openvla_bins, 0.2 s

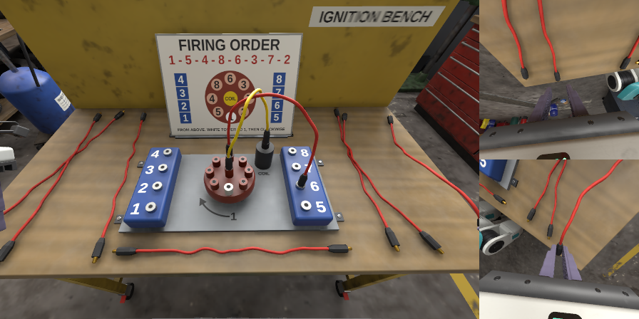R 513 140 399, -20 73 66, 88 -17 45, 16. L -533 140 411, -2 98 17, 100 3 -2, 38. Base. Head 0 50. Camera 488, 0 -64 -77

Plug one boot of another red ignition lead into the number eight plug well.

110 127 116 163 93 125 1 128 128 128 128 128 128 76 128 128 128 128 128
